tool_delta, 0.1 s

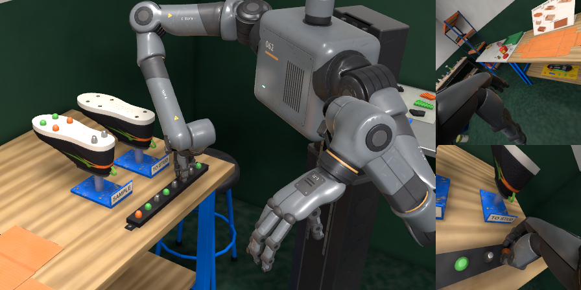R -59 945 1487, -1 100 0, -31 0 95, 14, tips 17 31 125, 25 64 126, 6 59 125, -13 40 67. L 143 596 751, 0 100 0, 89 0 45, 96, tips 17 13 122, 29 -106 123, 6 -107 125, -18 -107 121. Base. Camera 978, 2 49 87, 100 -5 0

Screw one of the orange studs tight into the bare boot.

R500500506500499500486t500505499i500495499m500499500r500500501 L501499500500500500500 B500500500
